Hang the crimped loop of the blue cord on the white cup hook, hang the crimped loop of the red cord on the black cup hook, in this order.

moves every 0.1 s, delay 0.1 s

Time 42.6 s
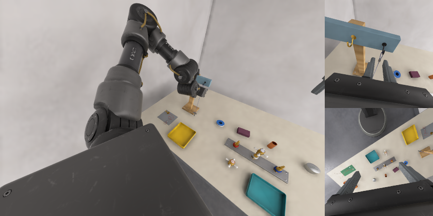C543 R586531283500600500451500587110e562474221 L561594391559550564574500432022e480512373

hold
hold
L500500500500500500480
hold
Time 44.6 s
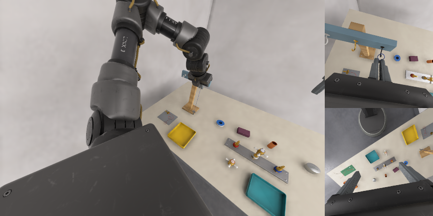C543 R586531283500600500451500587110e562474221 L557585387539582542573500432005e477498365

L477494505
L473497514
L471498521
L472499524
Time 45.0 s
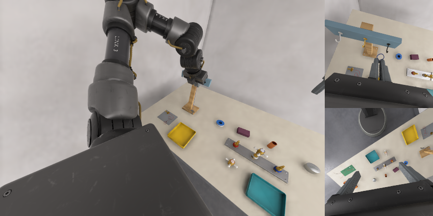C543 R586531283500600500451500587110e562474222 L549582388539582542573500432005e467499366

L473499526
L474499528
L475500528
L477502528
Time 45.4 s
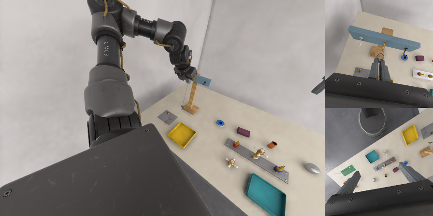C543 R586531283500600500451500587110e562474221 L539582398539582542573500432005e453506368

L481502526
L486502520
L492501512
L497500505
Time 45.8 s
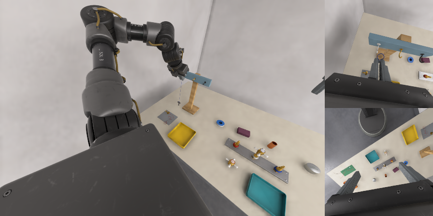C543 R586531283500600500451500587110e562474221 L531582408539582542573500432005e445513369

L499499501
hold
hold
hold
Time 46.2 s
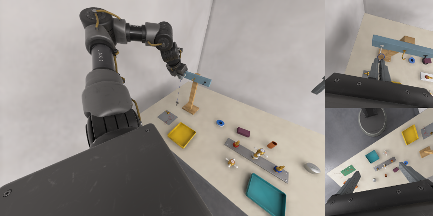C543 R586531283500600500451500587110e562474221 L530582409539582542573500432005e444514370

hold
hold
hold
hold
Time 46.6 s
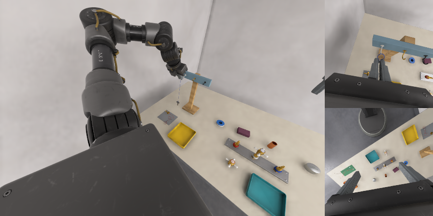C543 R586531283500600500451500587110e562474221 L530582409539582542573500432005e444514370

L500500500
hold
hold
hold
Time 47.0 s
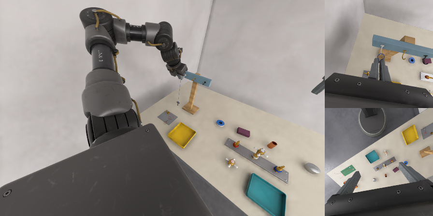C543 R586531283500600500451500587110e562474221 L530582409539582542573500432005e444514370

hold
hold
hold
hold
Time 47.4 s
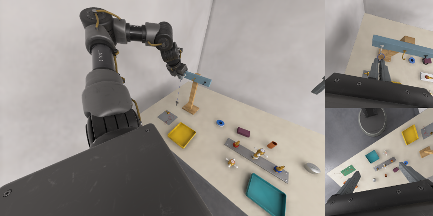C543 R586531283500600500451500587110e562474221 L530582409539582542573500432005e444514370

hold
L500500500499500501500
L501500500497500502500
L501501501495500505500
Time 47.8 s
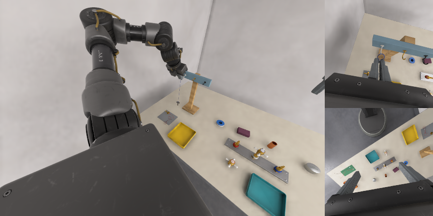C543 R586531283500600500451500587110e562474221 L530583409539582542573500432005e444513370

L502502502493500506500
L503504503494500506500
L504507503
L503509504503500498500
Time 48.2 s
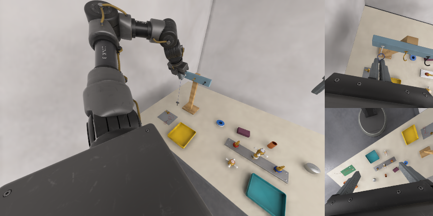C543 R586531283500600500451500587110e562474221 L531583410533588535573500432005e450509370

L503509504507500493500e485521507
L503508504511500490500
L503507504513500488500
L504507504514500487500
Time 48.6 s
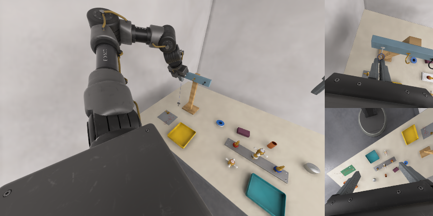C543 R586531283500600500451500587110e562474221 L532587412538583541574500432005e447515372

L505507504514500487500
L506507505514500487500
L505507505513500488500
L504506504511500490500
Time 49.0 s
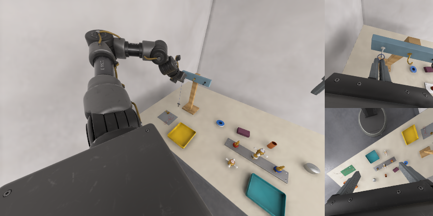C543 R586531283500600500451500587110e562474221 L534590414551566555573500432005e437531374

L503505503509500492500
L503504501507500494500
L503503501504500496500
L501501501502500498500
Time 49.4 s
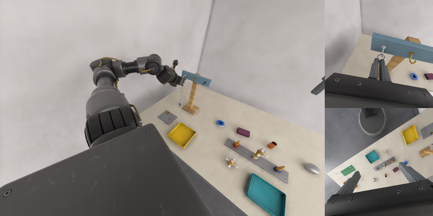C543 R586531283500600500451500587110e562474221 L535592415558552562573500432005e432558374

hold
hold
hold
hold
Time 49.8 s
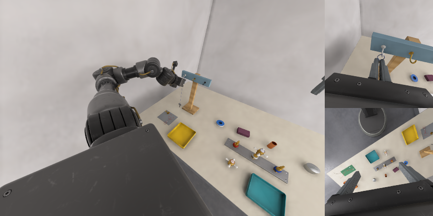C543 R586531283500600500451500587110e562474221 L535592415559550563573500432005e431564373

hold
hold
hold
hold
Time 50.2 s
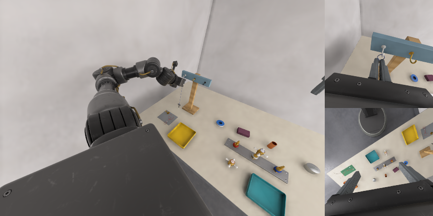C543 R586531283500600500451500587110e562474221 L536593415559550563573500432005e431564373

hold
hold
hold
hold
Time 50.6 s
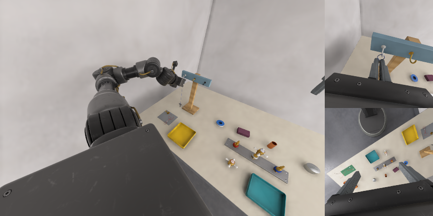C543 R586531283500600500451500587110e562474221 L536592415559550563573500432005e431564373

hold
hold
hold
hold
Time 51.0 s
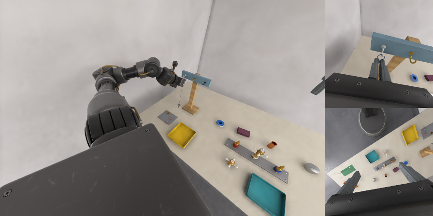C543 R586531283500600500451500587110e562474221 L535592415559550563573500432005e431564373

hold
hold
hold
hold
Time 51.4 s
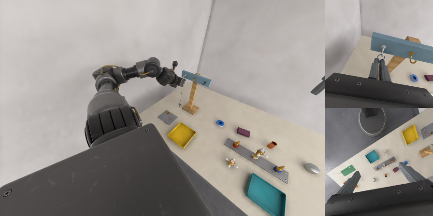C543 R586531283500600500451500587110e562474221 L535592415559550563573500432005e431564373

hold
hold
hold
hold
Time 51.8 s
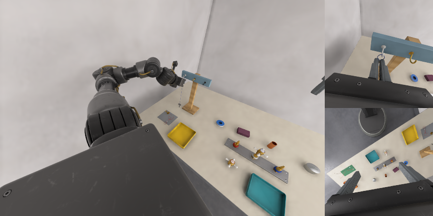C543 R586531283500600500451500587110e562474221 L535592415559550563573500432005e431564373

hold
hold
hold
hold
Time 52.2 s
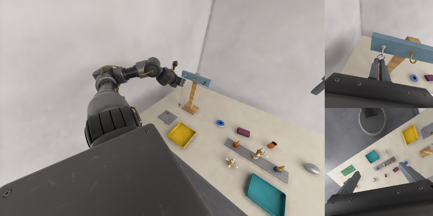C543 R586531283500600500451500587110e562474221 L535592415559550563573500432005e431564373

hold
hold
hold
hold
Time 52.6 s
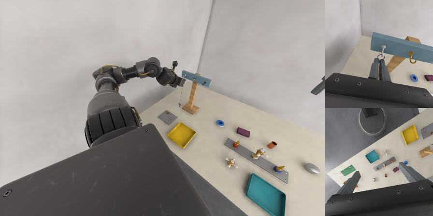C543 R586531283500600500451500587110e562474221 L535592415559550563573500432005e431564373

hold
hold
hold
hold
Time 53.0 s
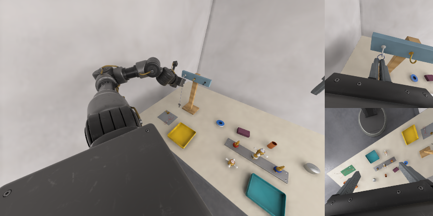C543 R586531283500600500451500587110e562474221 L535592415559550563573500432005e431564373

hold
hold
hold
hold
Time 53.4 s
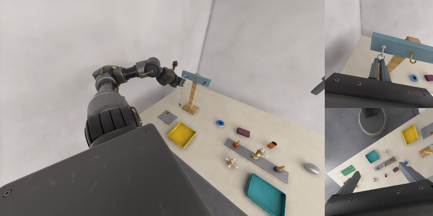C543 R586531283500600500451500587110e562474221 L535592415559550563573500432005e431564373

hold
hold
hold
hold
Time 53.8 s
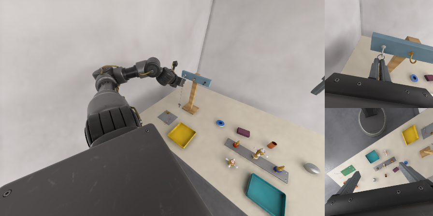C543 R586531283500600500451500587110e562474221 L535592415559550563573500432005e431564373

hold
hold
hold
hold
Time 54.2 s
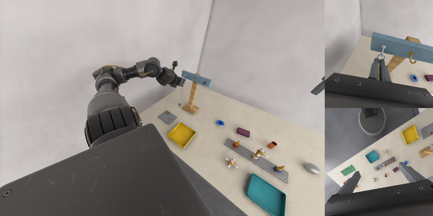C543 R586531283500600500451500587110e562474221 L535592415559550563573500432005e431564373

hold
hold
hold
hold
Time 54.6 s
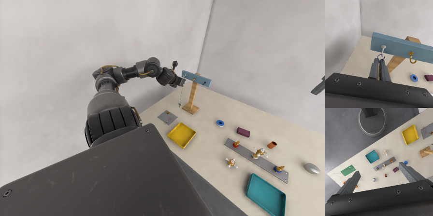C543 R586531283500600500451500587110e562474221 L535592415559550563573500432005e431564373

hold
hold
hold
hold
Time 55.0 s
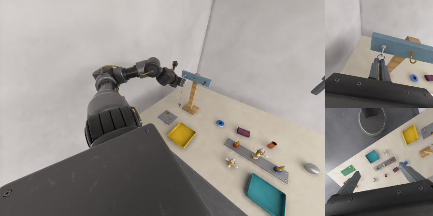C543 R586531283500600500451500587110e562474221 L535592415559550563573500432005e431564373

hold
hold
hold
hold
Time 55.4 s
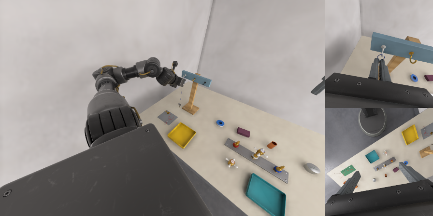C543 R586531283500600500451500587110e562474221 L535592415559550563573500432005e431564373

hold
L500500499500500500525
hold
hold
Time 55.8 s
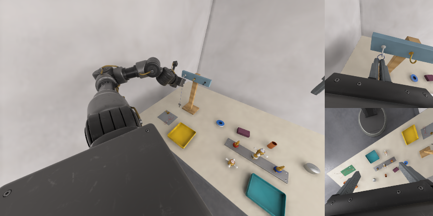C543 R586531283500600500451500587110e562474221 L535592415559550563573500432005e431564373

hold
hold
hold
L499498499
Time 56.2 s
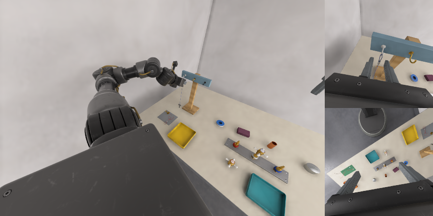C543 R586531283500600500451500587110e562474221 L535593415559550563573500432030e431564373

L497496497499500501500
L493493492498500501500
L488488486496499502500
L483488480492497502500
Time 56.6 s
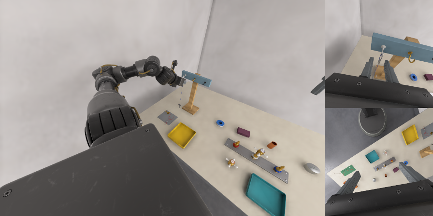C543 R586531283500600500451500587110e562474221 L534591414559551563573500432030e431563373

L479489476488495502500
L478498474481491502500
L479507475475485500500
L482514477472480499500
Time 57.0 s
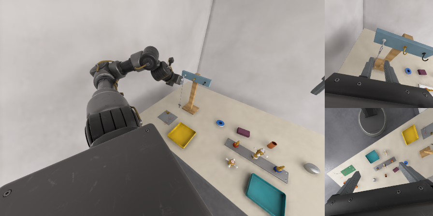C543 R586531283500600500451500587110e562474221 L527588406554562557577491437030e431557373

L484518479471477497500
L487518483472475497503
L489519485474474497500e508457497
L490519486476472498500e510455497
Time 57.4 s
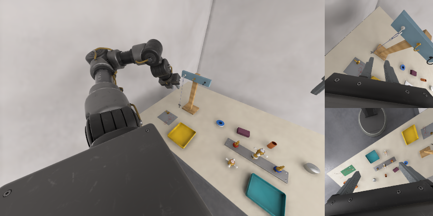C543 R586531283500600500451500587110e562474221 L521594398542579545590470469033e433543374

L490518487477471498500e512465497
L491519487478469498500
L492519489480469498500
L492520489481468499500
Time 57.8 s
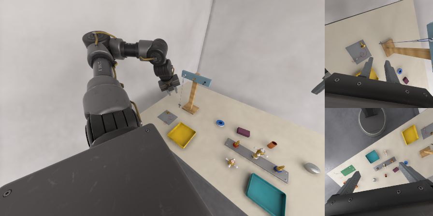C543 R586531283500600500451500587110e562474222 L517601393529590532592465516033e437529373

L493520490482468500500
L493520490484467501500
L494519490486466501500
L494519490487465501500
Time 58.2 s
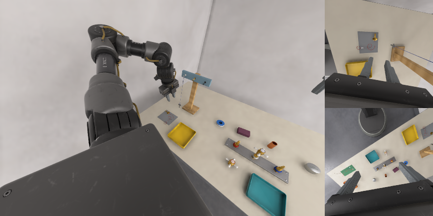C543 R586531283500600500451500587110e562474221 L514609389518596520574473561033e444524374

L494520491488465501500
L494521492490465501500
L493521491492464501500
L494521492493464501500
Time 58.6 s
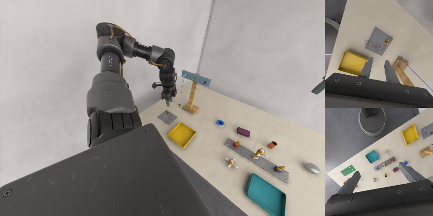C543 R586531283500600500451500587110e562474221 L512617385509599510538487592033e449524376

L495522492493464501500
L495523493494463501500
L496524493495463501500
L496524495496464502500
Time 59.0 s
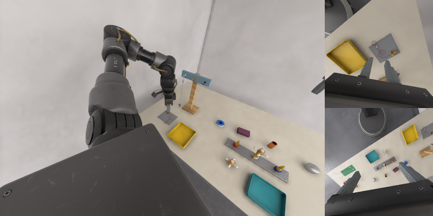C543 R586531283500600500451500587110e562474221 L510626382504600505490496599033e453527377

L496524495497465502500
L497522496498468501500
L498519496498472500500
L499514497499479500500
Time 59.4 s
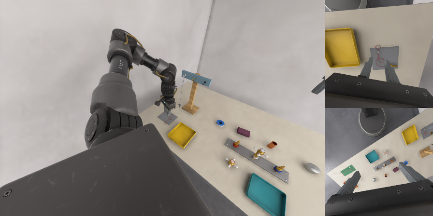C543 R586531283500600500451500587110e562474221 L508635380500600501446499584033e458530379

L499509499500486500500
L500504499500493500500
hold
L500500499
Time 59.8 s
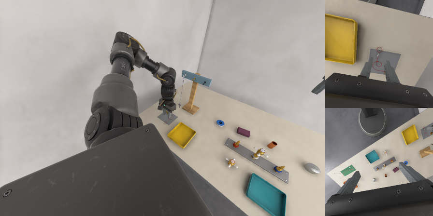C543 R586531283500600500451500587110e562474221 L508639380500600500429500570033e459532380

L500500500500500500500
hold
L500500500
L500504500
L501509501500499500493
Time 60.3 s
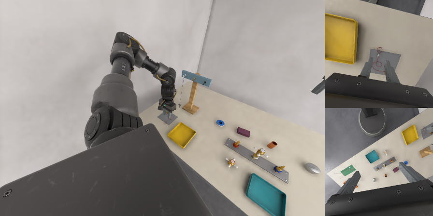C543 R586531283500600500451500587110e562474221 L508640379500600500428500570033e459532380

L502518502
L503525503500499500491
L503526503
L502522502
